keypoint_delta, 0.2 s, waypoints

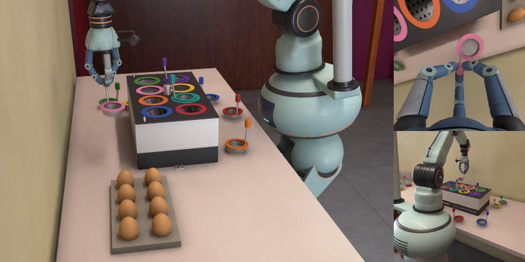R -255 425 1302, 0 100 0, -63 0 -78, 10, tips 0 -13 146, 13 7 146, -11 6 145. Base. Camera 655, 0 41 91, 100 1 0

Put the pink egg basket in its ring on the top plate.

R507481518493500494511500506t500513493i483490489m517491490 B500500500
